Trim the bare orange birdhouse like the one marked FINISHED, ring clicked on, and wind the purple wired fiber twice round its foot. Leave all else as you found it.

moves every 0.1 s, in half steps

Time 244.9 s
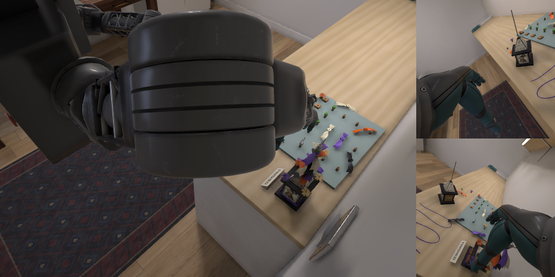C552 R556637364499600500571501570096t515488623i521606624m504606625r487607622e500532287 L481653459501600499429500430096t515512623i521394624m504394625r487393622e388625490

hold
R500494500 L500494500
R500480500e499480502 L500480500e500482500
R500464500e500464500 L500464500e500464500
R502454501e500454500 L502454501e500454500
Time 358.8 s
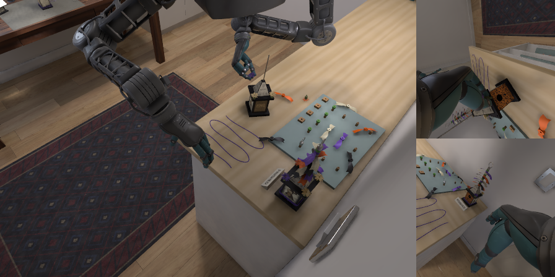C552 R490649360500600500590500457096t515488623i521606624m504606625r487607622e414615438 L546671472565555447574472562000t515463625i515440626m506456571r490460563e621648518

L480484456472452533500e446516522
L489496462477460527500e461512509
L494502469482470520500e470506513
L497506483490484513500e482502520
L499506493496494505500e491500520
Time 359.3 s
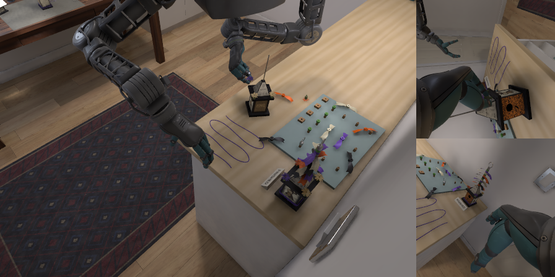C552 R490649360500600500590500457096t515488623i521606624m504606625r487607622e414615438 L543670463567561459552500585001t515464625i515440626m506456571r490460563e610651524

L501504498
hold
hold
hold
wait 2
L502502501497500497500
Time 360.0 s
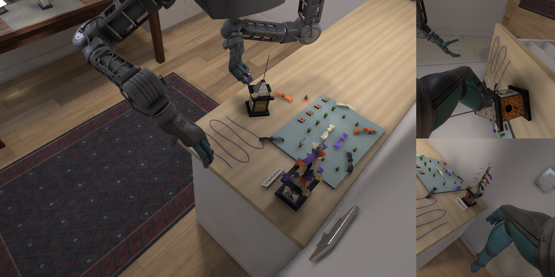C552 R490649360500600500590500457096t515488623i521606624m504606625r487607622e414615438 L543671463568561459552501586001t515464625i515440626m506456571r490460563e610651525

L504506502493500492500
L505510504492500490500
L505512504492500490500
L504508502494500493500
L502506501497500497500
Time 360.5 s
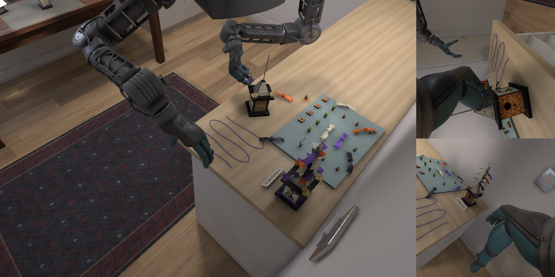C552 R490649360500600500590500457096t515488623i521606624m504606625r487607622e414615438 L544673464572553455552502585001t515464625i515440626m506456571r490460563e610651525

hold
hold
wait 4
L501500498
L501502498
L499506497
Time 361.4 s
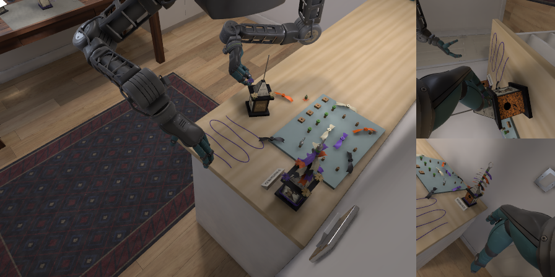C552 R490649360500600500590500457096t515488623i521606624m504606625r487607622e414615438 L545673463572553455552502585001t515464625i515440626m506456571r490460563e610651525

L498510499
L500510500
L500508500
hold
L500502500
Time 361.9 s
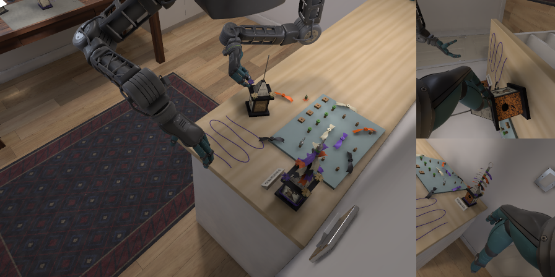C552 R490649360500600500590500457096t515488623i521606624m504606625r487607622e414615438 L544675463572553455552502585001t515464625i515440626m506456571r490460563e610651525

hold
hold
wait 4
L501500498
hold
hold
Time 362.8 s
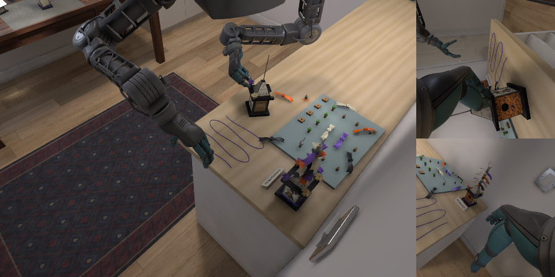C552 R490649360500600500590500457096t515488623i521606624m504606625r487607622e414615438 L545675463572553455552502585001t515464625i516440626m506456571r490460563e610651525

L501502498
hold
hold
hold
hold
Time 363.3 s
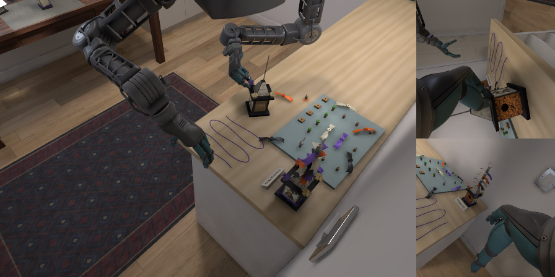C552 R490649360500600500590500457096t515488623i521606624m504606625r487607622e414615438 L545675463572553455552502585001t515464625i516440626m506456571r490460563e610651524

L500498500499500497500
L500498500494500493500
L499500502487498490500
L497502501484498486500
L497502501484498486500e487502505
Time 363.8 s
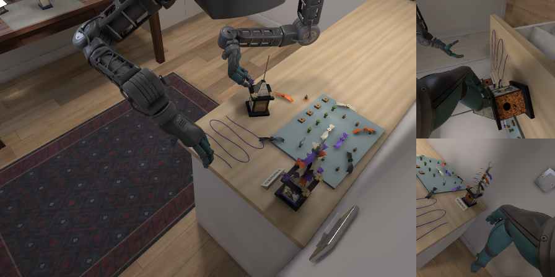C552 R490649360500600500590500457096t515488623i521606624m504606625r487607622e414615438 L545675463577542451551505586001t515464625i516440626m506456571r490460563e609651524

L498502499490500489500e489500515
L499502502494500493500
Le497498512
hold
hold
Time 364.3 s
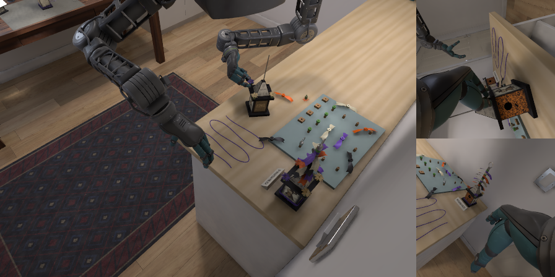C552 R490649360500600500590500457096t515488623i521606624m504606625r487607622e414614438 L545675463578537450551507585001t515464625i516440626m506456571r490460563e607651527

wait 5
L500502500
hold
L500502500
L500502500
L500502500
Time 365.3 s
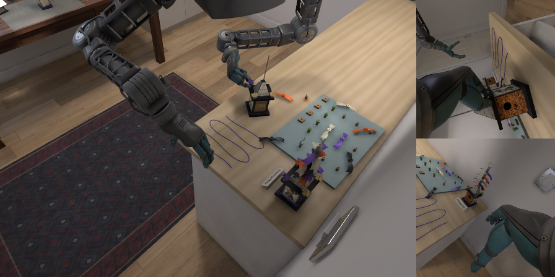C552 R490649360500600500590500457096t515488623i521606624m504606625r487607622e414615438 L545676463578537450552507585001t515464625i516440626m506456571r490460563e607651527

L500502500
hold
hold
hold
hold
hold
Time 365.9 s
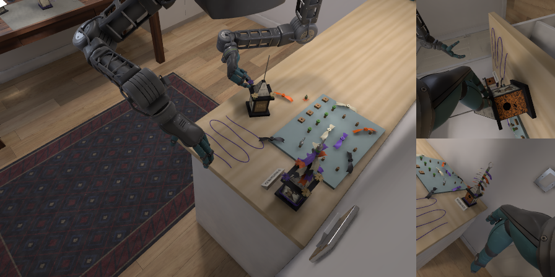C552 R490649360500600500590500457096t515488623i521606624m504606625r487607622e414615438 L545676463578537450552507585001t515464625i516440626m506456571r490460563e607651527

hold
hold
Lt500498499i500501499
Lt499500500i500501500
Lt500502500i500498500
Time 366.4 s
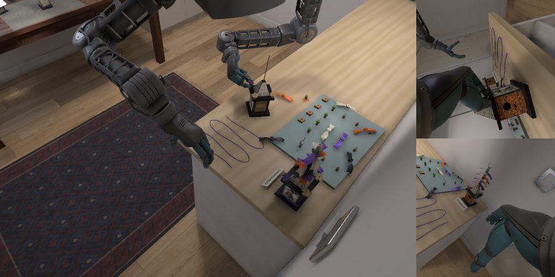C552 R490649360500600500590500457096t515488623i521606624m504606625r487607622e414615438 L545676463578537450552507585001t515464625i515440626m506456571r490460563e607651527

Lt500504500i499496500
Lt500512500i499489500m500500501r500500501
Lt500512500i499489500m500500502r500500502
Li500493500
Lm500500502r500500502
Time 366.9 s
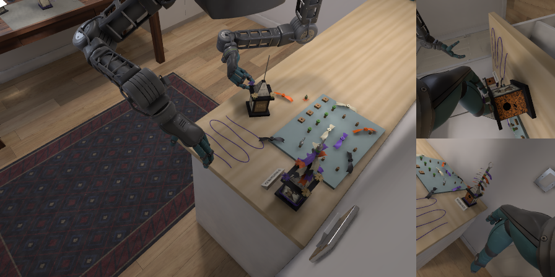C552 R490649360500600500590500457096t515488623i521606624m504606625r487607622e414615438 L545676463578537450552507585019t515477625i515429626m506456572r490460565e607651527

Lt500501500
Lr500500501
L497500501m500500501
L497498503
L490494507
L481486513
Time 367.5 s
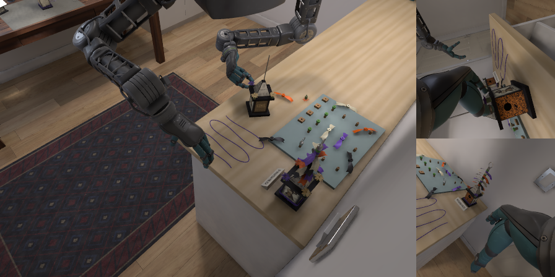C552 R491649360500600500590500457096t515488623i521606624m504606625r487607622e414615438 L543675464578537450552507585020t515477625i515429626m506456574r490460566e606651527

L478478523502500501500
L486466535505498502500e485494537
L512462545510496502500e502486558
L546464554517494501500e530474575
L580476552520492500500e553462577
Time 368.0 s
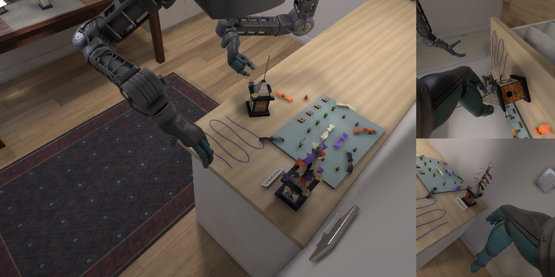C552 R490649360500600500590500457096t515488623i521606624m504606625r487607622e414615438 L547666475579543456549499587020t515477625i515429626m506456574r490460566e606648538

L604492543522490499500
L615512528526488496500
L620530511527484495500
L620542493528484495500
L617550481532484497500e569470488
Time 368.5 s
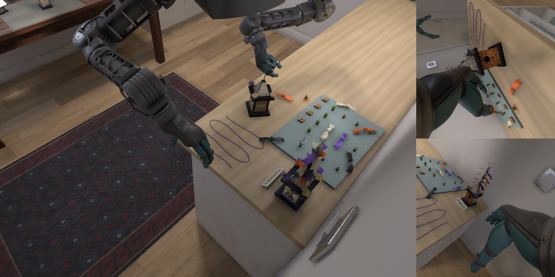C552 R490649360500600500590500457096t515488623i521606624m504606625r487607622e414615438 L578673480585549478538476589020t515477625i515429626m506456574r490460566e626637548

L609554464538486500500e560478475
L597554447546490505500e549488461
L576546438551496512500e543496445
L556534435557500519500e532504435
L539522439560506527500e521508435
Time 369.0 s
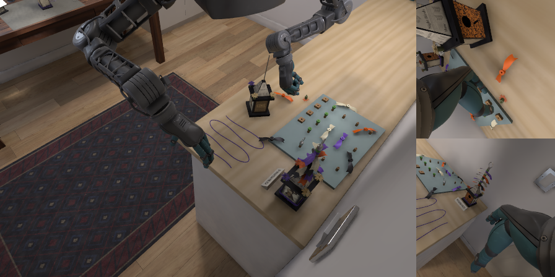C552 R491649360500600500590500457096t515488623i521606624m504606625r487607622e414615438 L600685466580559507537441572020t515477625i515429626m506456574r490460566e639634536

L521508444559512535500
L511498457555516543500
L505490469554518546500
L505488480550520549500
L505488489547522552500
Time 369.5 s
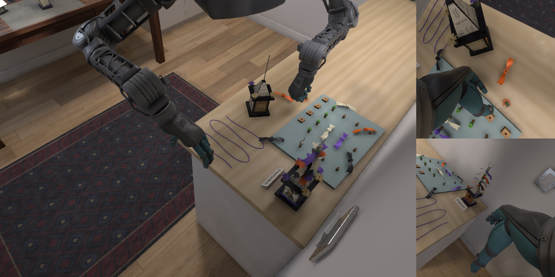C552 R490649360500600500590500457096t515488623i521606624m504606625r487607622e414615438 L602684457556578529571437532020t515477625i515429626m506456574r490460566e643635522

L510494498546522554500
L516500503545520556500
L522508505543518555500e519484467
L527516508541516554500e526478461
L532524508537514550500e525478459
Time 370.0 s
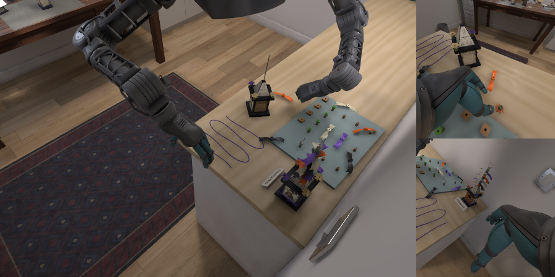C552 R491649360500600500590500457096t515488623i521606624m504606625r487607622e414615438 L607686459523581554596474499020t515477625i515429626m506456574r490460566e647632513

L527528508529510542500e518482460
L519524506522506530500e512486468
L511518505512504517500
L503510503
L499504502
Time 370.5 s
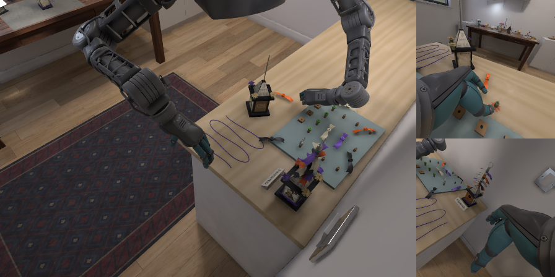C552 R490649360500600500590500457096t515488623i521606624m504606625r487607622e414615438 L610691461510577564599493492020t515477625i515429626m506456574r490460566e650629506

L500502500500500500500
L500500500
hold
hold
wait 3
L502504505
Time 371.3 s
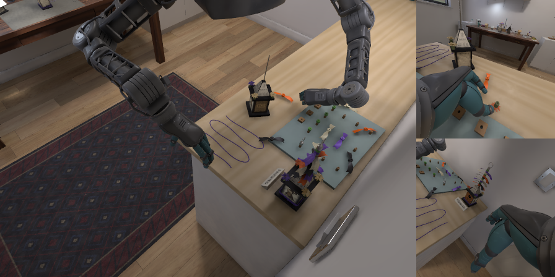C552 R490649360500600500590500457096t515488623i521606624m504606625r487607622e414615438 L610691461510577564599493492020t515477625i515429626m506456574r490460566e650629507

L505510513501500498500
L507518523500500496500
L508524530498500495500
L509524528500498496500
L506522520
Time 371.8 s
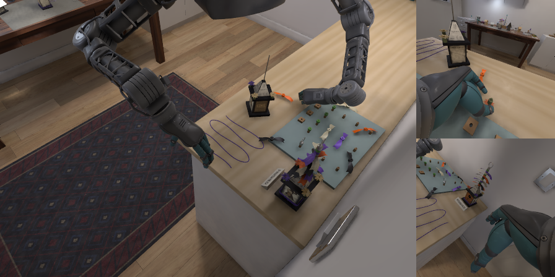C552 R490649360500600500590500457096t515488623i521606624m504606625r487607622e414615438 L612696467513576564599490492020t515477625i515429626m506456574r490460566e651629511

L504516511
L502510505
hold
L501502503
hold
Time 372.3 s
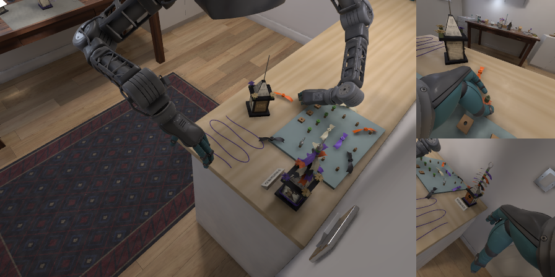C552 R490649360500600500590500457096t515488623i521606624m504606625r487607622e414615438 L612698469513576564599490493020t515477625i515429626m506456574r490460566e650629512

L500500500
hold
hold
hold
L499500497
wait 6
Lt500493500i500506500
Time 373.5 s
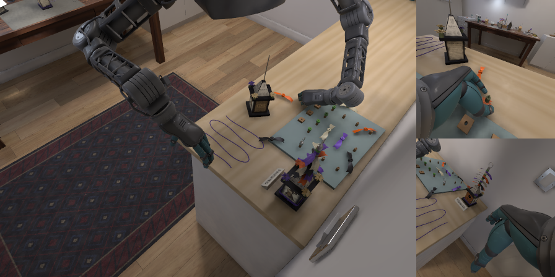C552 R490649360500600500590500457096t515488623i521606624m504606625r487607622e414615438 L612698468513576564599490493020t515477625i515429626m506456574r490460566e650629512

hold
Lt500493500i500506500
Lt500494500i500506500
Lt500494500i500506500
Lt500494500i500506500
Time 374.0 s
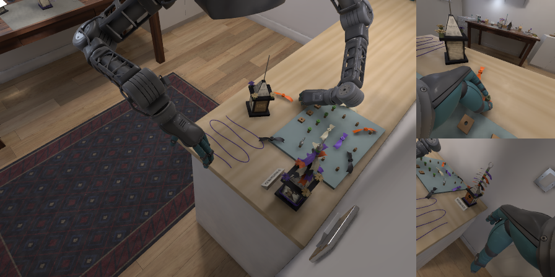C552 R490649360500600500590500457096t515488623i521606624m504606625r487607622e414615438 L612698468513576564599490493006t515468625i515438626m506456574r490460566e650629512

Lt500494500i501507500
Lt500494500i501507500
Lt501496499i501504499
Lt500496498m500500498r500500499
Lr500500498
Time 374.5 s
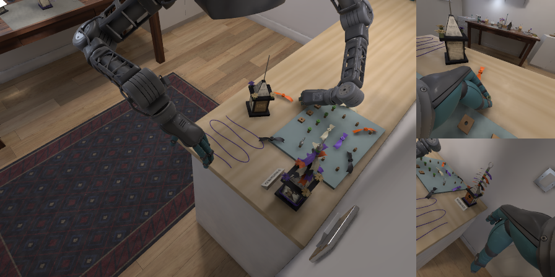C552 R490649360500600500590500457096t515488623i521606624m504606625r487607622e414615438 L612698468513576564599490493001t515465625i516441626m506456574r490460566e650629512

Li500504498m500500497r500500497
hold
hold
hold
L500496500
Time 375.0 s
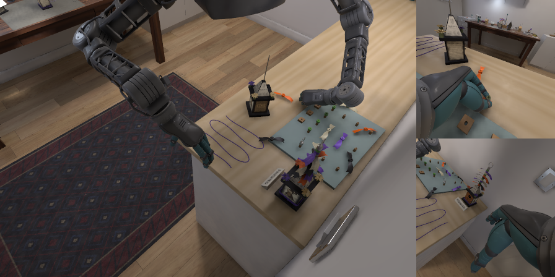C552 R490649360500600500590500457096t515488623i521606624m504606625r487607622e414615438 L612698468513576564599490493001t515465625i516442626m506456571r490460563e650629512

L500490500
L500482500495502502500
L496478498489502506500
L490476498478504514500
L486480496467508520500
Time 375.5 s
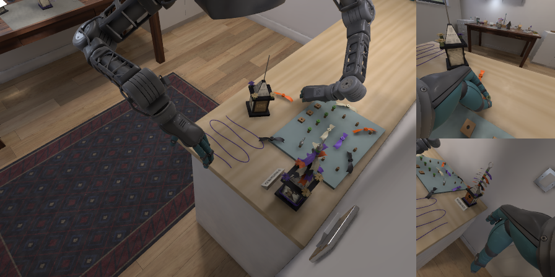C552 R490649360500600500590500457096t515488623i521606624m504606625r487607622e414615438 L611694468510582556599494491001t515465625i516441626m506456571r490460563e653627515

L481486494453512527500
L476492489444514532500
L475496488439514532500
L473500488438514531500
L470502489438516529500
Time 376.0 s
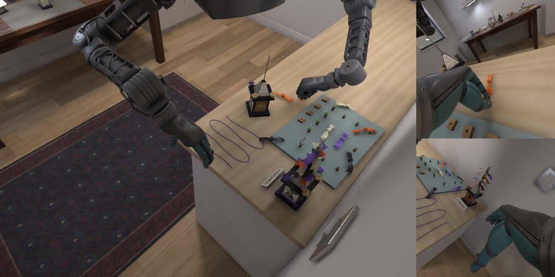C552 R490649360500600500590500457096t515488623i521606624m504606625r487607622e414615438 L604692463490599509596512477001t515465625i516441626m506456571r490460563e656620529

L470504489437516526500
L469506490435516523500
L467508491434516520500
L467510491435514517500
L469512490439512514500t502496499
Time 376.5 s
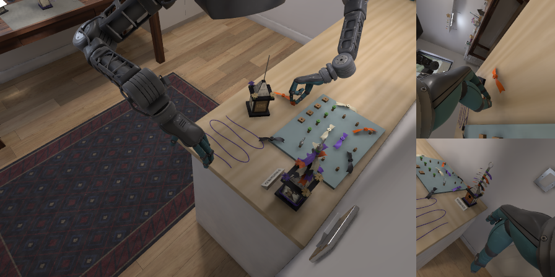C552 R490649360500600500590500457096t515488623i521606624m504606625r487607622e414615438 L595693458469584456589510455001t515465625i516442626m506456571r490460563e654616541

L475514493449508510500
L480516495463506505500
L488518497479504502500
L494518499491502500500
L498514499497500501500
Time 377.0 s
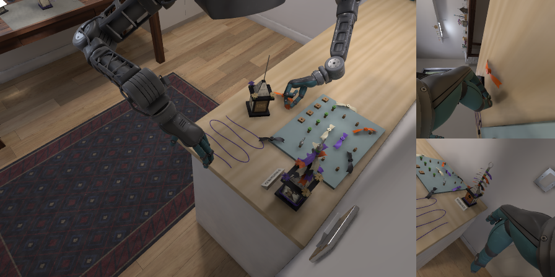C552 R490649360500600500590500457096t515488623i521606624m504606625r487607622e414615438 L590697456463567436586499449001t516465625i516442626m506456571r490460563e650619545

L500508500
L500504500
hold
hold
Lt499497499i500502499
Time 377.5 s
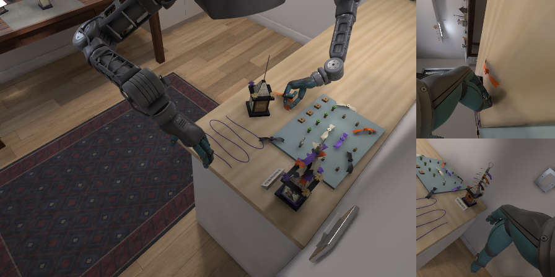C552 R490649360500600500590500457096t515488623i521606624m504606625r487607622e414615438 L590698456462567436586500449001t516465625i516442626m506456571r490460563e649620545

Lt500499500i500501500
Lt500501500i500499500
Lt501503500i500497500
Lt501505500i500495500
Lt500513500i499487500m500500502r500500502
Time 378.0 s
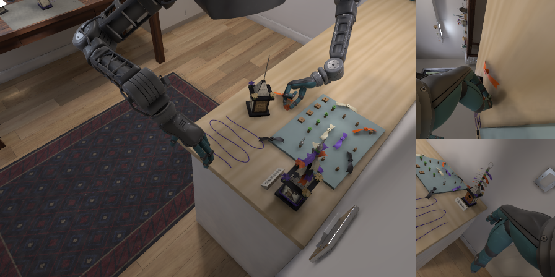C552 R490649360500600500590500457096t515488623i521606624m504606625r487607622e414615438 L590698456462567436586500449005t516468625i516439626m506456571r490460563e649620545

Lt499511500i499490500
Lt499507500r500500503
Lm500500501
Lm500501501
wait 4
L500496500
